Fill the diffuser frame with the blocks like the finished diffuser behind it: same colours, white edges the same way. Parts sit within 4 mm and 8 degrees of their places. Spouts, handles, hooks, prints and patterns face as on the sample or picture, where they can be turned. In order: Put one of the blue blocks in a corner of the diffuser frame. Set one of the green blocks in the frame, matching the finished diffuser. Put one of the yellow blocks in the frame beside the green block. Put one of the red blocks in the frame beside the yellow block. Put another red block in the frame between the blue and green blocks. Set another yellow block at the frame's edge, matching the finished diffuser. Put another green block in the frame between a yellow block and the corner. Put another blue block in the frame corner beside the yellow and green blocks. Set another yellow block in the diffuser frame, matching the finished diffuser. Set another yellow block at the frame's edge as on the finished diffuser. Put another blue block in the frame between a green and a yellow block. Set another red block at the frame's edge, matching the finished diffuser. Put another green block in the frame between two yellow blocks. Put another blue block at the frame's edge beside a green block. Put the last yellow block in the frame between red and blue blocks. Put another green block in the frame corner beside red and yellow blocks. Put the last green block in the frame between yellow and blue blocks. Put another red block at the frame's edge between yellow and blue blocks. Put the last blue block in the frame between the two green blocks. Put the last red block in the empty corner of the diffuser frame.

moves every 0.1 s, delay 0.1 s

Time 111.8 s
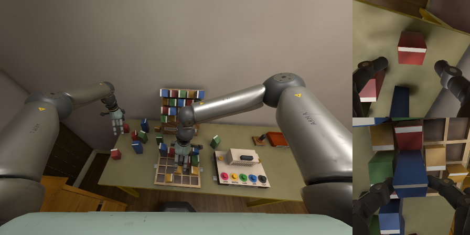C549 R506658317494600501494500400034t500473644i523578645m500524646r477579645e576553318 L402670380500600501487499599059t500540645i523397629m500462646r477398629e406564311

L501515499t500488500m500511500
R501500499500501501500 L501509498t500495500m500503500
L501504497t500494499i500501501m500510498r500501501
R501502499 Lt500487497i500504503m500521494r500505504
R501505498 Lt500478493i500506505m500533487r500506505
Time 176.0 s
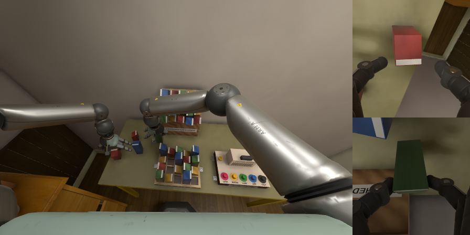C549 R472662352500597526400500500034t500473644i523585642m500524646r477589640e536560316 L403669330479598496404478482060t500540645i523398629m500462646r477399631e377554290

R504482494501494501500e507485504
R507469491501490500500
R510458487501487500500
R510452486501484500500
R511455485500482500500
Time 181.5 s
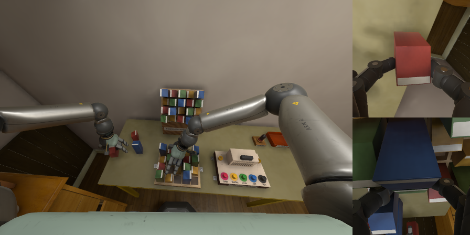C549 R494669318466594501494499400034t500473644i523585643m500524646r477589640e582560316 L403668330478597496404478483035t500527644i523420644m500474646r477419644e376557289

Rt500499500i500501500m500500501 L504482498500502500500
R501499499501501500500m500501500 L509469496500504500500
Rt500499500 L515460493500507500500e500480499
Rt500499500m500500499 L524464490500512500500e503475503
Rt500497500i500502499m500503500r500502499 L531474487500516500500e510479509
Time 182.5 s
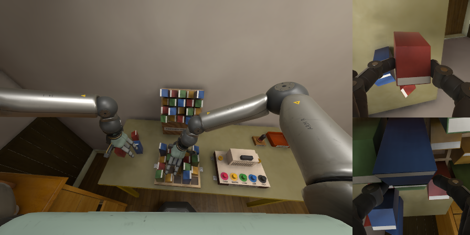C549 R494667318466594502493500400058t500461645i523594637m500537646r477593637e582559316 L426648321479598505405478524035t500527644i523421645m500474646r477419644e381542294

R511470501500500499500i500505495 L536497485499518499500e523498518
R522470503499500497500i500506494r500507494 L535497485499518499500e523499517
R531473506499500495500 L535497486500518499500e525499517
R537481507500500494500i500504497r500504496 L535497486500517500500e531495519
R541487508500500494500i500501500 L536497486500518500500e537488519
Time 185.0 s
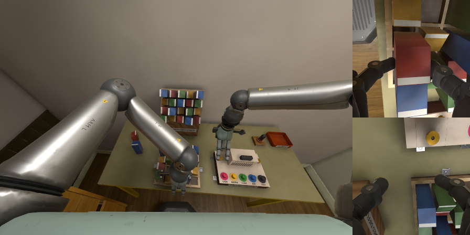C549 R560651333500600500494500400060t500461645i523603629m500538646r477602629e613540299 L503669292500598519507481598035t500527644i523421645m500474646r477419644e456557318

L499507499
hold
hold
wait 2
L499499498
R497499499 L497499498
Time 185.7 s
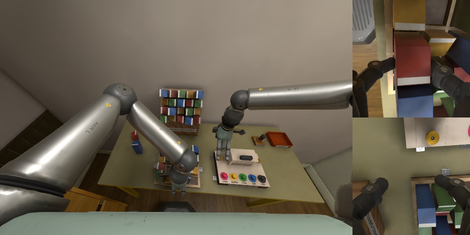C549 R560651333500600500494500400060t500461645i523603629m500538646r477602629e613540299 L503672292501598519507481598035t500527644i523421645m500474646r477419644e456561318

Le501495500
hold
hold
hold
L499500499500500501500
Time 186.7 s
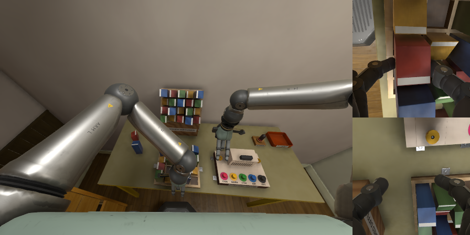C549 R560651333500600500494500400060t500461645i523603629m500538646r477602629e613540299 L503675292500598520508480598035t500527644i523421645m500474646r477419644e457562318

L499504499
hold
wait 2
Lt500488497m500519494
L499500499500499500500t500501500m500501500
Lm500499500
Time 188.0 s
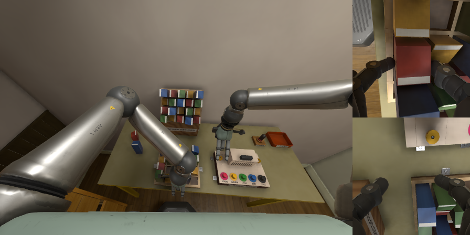C549 R560651333500600500494500400060t500461645i523603629m500538646r477602629e613540299 L503676293500598520507480598042t500531644i523421645m500471646r477419644e457563318

L499484499500501500500t500507500i500484490m500493500r500485490
L497470500i500487490r500488492
L494459502i500491493m500499500r500492494
L484463510499499500500r500494495
L472474518498498500500i500496497
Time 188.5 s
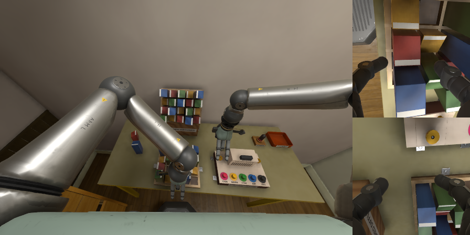C549 R559651333500600500494500400060t500461645i523603629m500538646r477602629e613540299 L502664293500598520508480598059t500539644i523401632m500462646r477400632e455554319

L463484525497497500500
L456489529496497500500r500498498
L455492529496497500500r500497497e436486491
L455492530497497499500e439487486
L457494529497497500500e445491484
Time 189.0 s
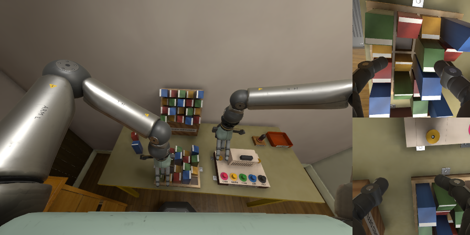C549 R560651333500600500494500400060t500461645i523603629m500538646r477602629e613540299 L482654307499599514502486599059t500539644i523397629m500462646r477400632e425543317

L455497530497497500500r500496497e449494481
L454500531496497500500
L455500532497497500500r500497498
L454502531497497500500e463510480
L455502530497497500500e469512482
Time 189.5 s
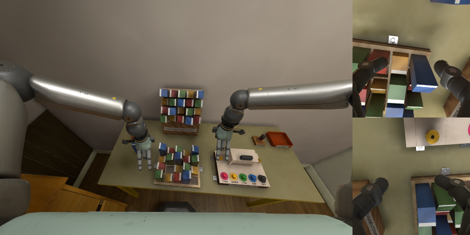C549 R560651333500600500494500400060t500461645i523603629m500538646r477602629e613540299 L458653324499600507497493600059t500539644i523397629m500462646r477397629e398540307

L459504526497497500500r500501501
L465506523497497500500
L476509516e493511496
L488509508e496516498
L495506502
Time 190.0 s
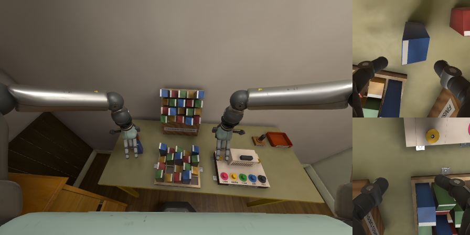C549 R560651333500600500494500400060t500461645i523603629m500538646r477602629e614540299 L438657337500600501492499600059t500539644i523397629m500462646r477398630e386546300

hold
hold
L501499499
hold
hold
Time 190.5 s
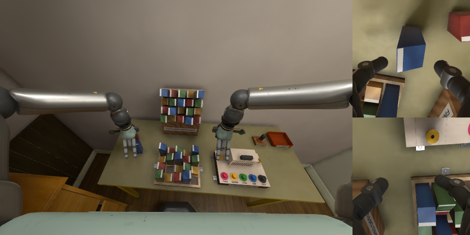C549 R560651333500600500494500400060t500461645i523603629m500538646r477602629e614540299 L436658338500600501492499600059t500539644i523397629m500462646r477398629e385548299

hold
L501500499
hold
hold
hold
L500511499499500500500t500497500m500503500
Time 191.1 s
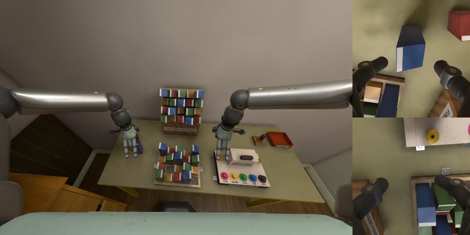C549 R560651333500600500494500400060t500461645i523603629m500538646r477602629e613540299 L437658338500600501492499600059t500539644i523397629m500462646r477398629e386548299

L500522499499499499500t500493500m500507500
L500522498t500490500m500510500
L500516499t500488500m500512500
L500509499t500498500m500504499
L500504499t500490498i500502502m500515496r500502502
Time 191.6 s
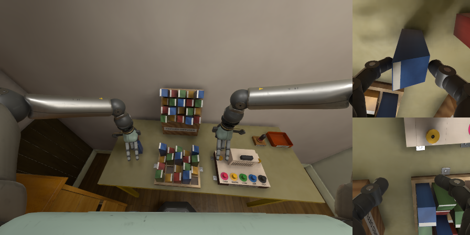C549 R560651333500600500494500400060t500461645i523603629m500538646r477602629e614540299 L437668338501600500491500600040t500530645i523397629m500472647r477398629e387553301

L500501499t500499500i500501500m500500501r500500499
Lm500501500
L500497499t500491498i500501501m500513497r500501500
L500493499t500482494i500502502m500528489r500502502
L500485499t500477492i500504503m500534485r500504503
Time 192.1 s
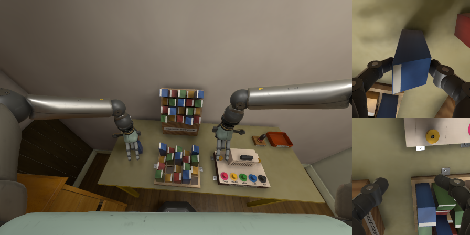C549 R560651333500600500494500400060t500461645i523603629m500538646r477602629e614540299 L437668338501600500491500600036t500528644i523401633m500475646r477402633e387554301

L500478499i500507505m500532486r500505504
L500477498t500477492i500507505m500533486r500506504
L500481499i500507505r500506504
R500499499 L500488499i500507504r500505503
Li500507504r500506504
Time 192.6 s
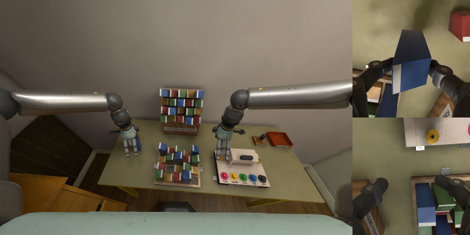C549 R560651333500600500494500400060t500461645i523603629m500538646r477602629e614540299 L437658338501600500491500600034t500527644i523410639m500475646r477410639e385549299

hold
Li500506503m500533485r500505503
L501498499500501500500r500502501
L503496497500503500500
L507493495500506500500i500504502r500501500e506495504
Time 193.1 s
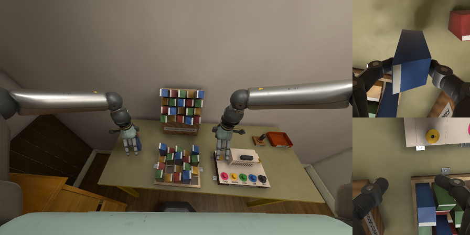C549 R560651333500600500494500400060t500461645i523603629m500538646r477602629e614540299 L437658338501600500492500600034t500527644i523419644m500475646r477416643e385549299

L512489491500511500500e507489505
L517484489500516500500i500503501r500502501e507489505
L520482488500518500500r500503502e510490506
L520482487500518501500
L519482487500518500500
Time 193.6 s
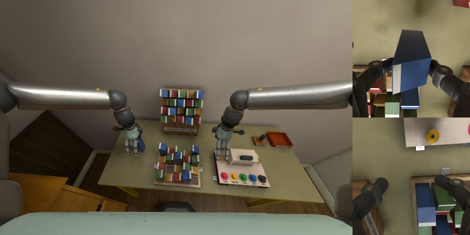C549 R560651333500600500494500400060t500461645i523603629m500538646r477602629e613540299 L445651333500600500518500598034t500527644i523423645m500475646r477418644e388544301

L520482487500519500500r500500499
L519483486500519500500
L520482487500518500500
L520482487500518500500r500503501
L519482487500518500500
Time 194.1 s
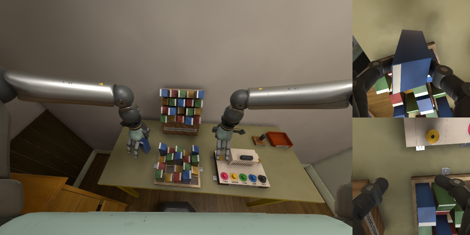C549 R560651333500600500494500400060t500461645i523603629m500538646r477602629e613540299 L456642327500600500551500586034t500527644i523423645m500475646r477419643e393538303

L520482486500519500500
L519483487500518500500e514486505
L519484487500518500500e515485505
L520486486500518500500
L520490487499518500500
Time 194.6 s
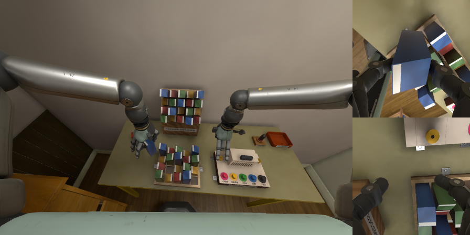C549 R560651333500600500494500400060t500461645i523603629m500538646r477602629e613540299 L466633320499600500578500563034t500527644i523423645m500475646r477422645e400531306

L519494487499518500500
L519498487500518499500
L519501487500518499500
L518504487500518500500
L519505486500519500500
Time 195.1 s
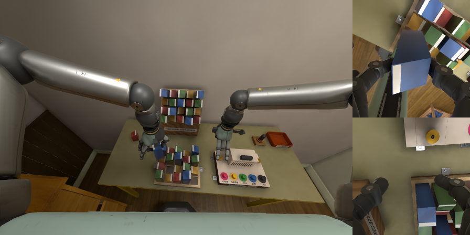C549 R560651333500600500494500400060t500461645i523603629m500538646r477602629e613540299 L477632313500600499595501532034t500527644i523423645m500475646r477422645e410528310

L519505486500519500500
L519506487501518500500
L517510488501516499500
L514516489500514499500e522508506
L509528493500509500500
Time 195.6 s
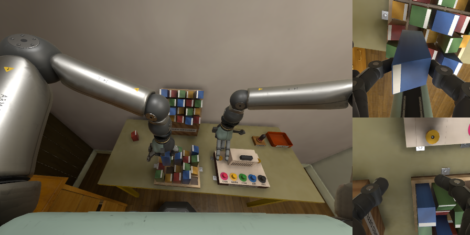C549 R560651333500600500494500400060t500461645i523603629m500538646r477602629e613540299 L487637307500600500600500499034t500527644i523423645m500475646r477422645e421530314

L504540496500504500500
L501544498
L499542499
L499531499
L499518498
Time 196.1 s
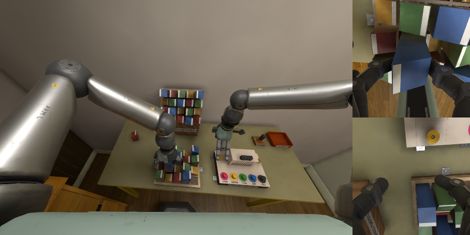C549 R560651333500600500494500400060t500461645i523603629m500538646r477602629e613540299 L489659306499600499600501493034t500527644i523423645m500475646r477422645e429544318

L499507498
hold
L499499499500501500500
hold
hold
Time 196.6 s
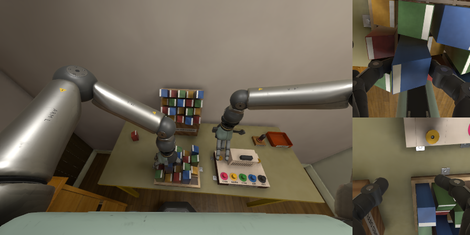C549 R560651333500600500494500400060t500461645i523603629m500538646r477602629e613540299 L489662306499600499600501492034t500527644i523423645m500475646r477422645e430548319

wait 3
L498498499
hold
L499499499
hold
hold
L499500499
L500502499501499500500
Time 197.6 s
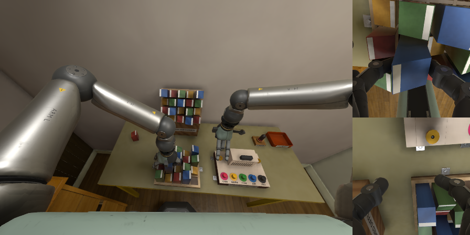C549 R560651333500600500494500400060t500461645i523603629m500538646r477602629e613540299 L489662306499600499600501492034t500527644i523423645m500475646r477422645e430548319

L500506499
L499509499
L499509499
L499506499
L499503499
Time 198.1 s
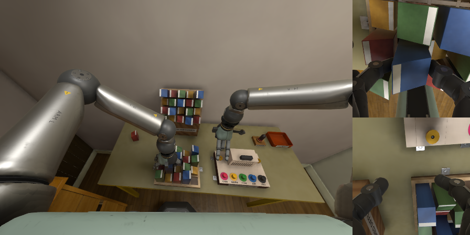C549 R560651333500600500494500400060t500461645i523603629m500538646r477602629e613540299 L489666306499600500600501493034t500527644i523423645m500475646r477422645e431551319

L499502498
hold
L500499499
hold
hold
L499500499t500483495m500526490
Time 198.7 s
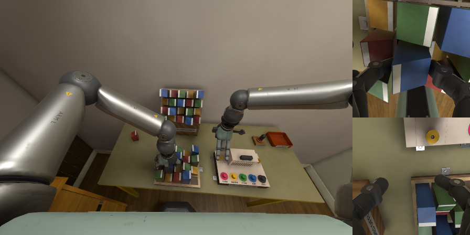C549 R560651333500600500494500400060t500461645i523603629m500538646r477602629e613540299 L489667306499600500600501493034t500527644i523423645m500475646r477422645e431552319

Lt500494499m500509498
Lt500501500m500500501
Lm500499500
Lt500501500
L499499499t500501500m500500499
L499497499t500503500m500498500
L499495499t500507500i500492496m500492500r500492496
L499491499t500512500i500486492m500489500r500486492
